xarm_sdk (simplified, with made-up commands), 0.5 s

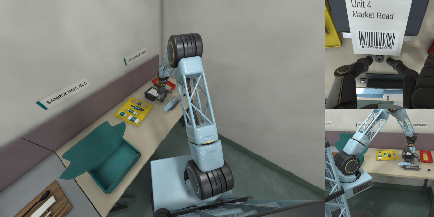R 778 74 33, 0 1 -100, 71 -71 0, 36, tips 0 -31 175, 30 125 157, 0 28 178, -30 125 157. Camera 17 192 819, 63 -10 -77, -15 -99 0
arm.set_servo_cartesian([778.5, 73.8, 33.2, -179.7, -0.2, 45.0])
arm.set_gripper_position(200)
arm.move_thumb(0.0, -31.2, 175.5)
arm.move_index(30.3, 124.6, 157.2)
arm.move_middle(0.0, 28.0, 177.9)
arm.move_ring(-30.3, 124.9, 156.7)

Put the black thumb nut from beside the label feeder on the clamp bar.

arm.set_servo_cartesian([778.6, 73.9, 24.6, -179.8, -0.4, 45.0])
arm.set_gripper_position(180)
arm.move_thumb(0.0, -28.2, 175.5)
arm.move_index(30.3, 124.9, 156.6)
arm.move_middle(0.0, 25.0, 177.9)
arm.move_ring(-30.3, 124.0, 156.8)
